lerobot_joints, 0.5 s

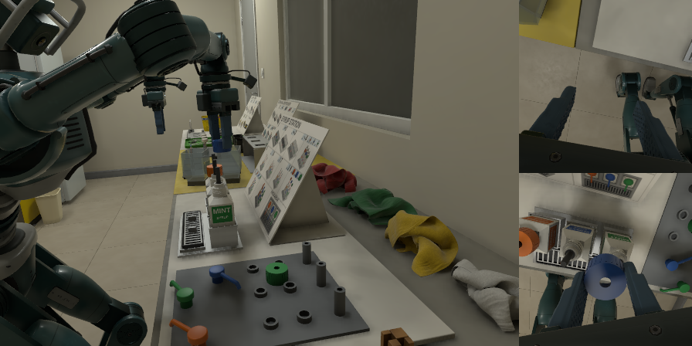R joints 116 31 -100 99 -68 91 -130, 442 -111 255, 1 -1 -100, 27 -96 1, 41. L joints 104 70 -79 124 -73 107 -134, 344 286 252, 1 0 -100, -18 -98 0, 65. Torso joints 319. Base. Camera 241 -903 392, 33 91 -26, 93 -36 -5
{"right_j1.pos": 116.2, "right_j2.pos": 31.4, "right_j3.pos": -100.2, "right_j4.pos": 98.8, "right_j5.pos": -68.3, "right_j6.pos": 90.8, "right_j7.pos": -130.1, "right_grip.pos": 37, "left_j1.pos": 103.7, "left_j2.pos": 70.2, "left_j3.pos": -79.2, "left_j4.pos": 123.6, "left_j5.pos": -72.7, "left_j6.pos": 106.6, "left_j7.pos": -133.7, "left_grip.pos": 59, "t1.pos": 319.4, "forward.pos": 0.0, "left.pos": 0.0, "turn_left.pos": 0.0}

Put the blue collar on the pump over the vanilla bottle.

{"right_j1.pos": 112.8, "right_j2.pos": 23.3, "right_j3.pos": -97.4, "right_j4.pos": 96.1, "right_j5.pos": -69.4, "right_j6.pos": 89.7, "right_j7.pos": -143.8, "right_grip.pos": 32, "left_j1.pos": 103.8, "left_j2.pos": 70.2, "left_j3.pos": -79.1, "left_j4.pos": 123.6, "left_j5.pos": -72.6, "left_j6.pos": 106.6, "left_j7.pos": -133.8, "left_grip.pos": 59, "t1.pos": 318.8, "forward.pos": 0.0, "left.pos": 0.0, "turn_left.pos": 0.0}
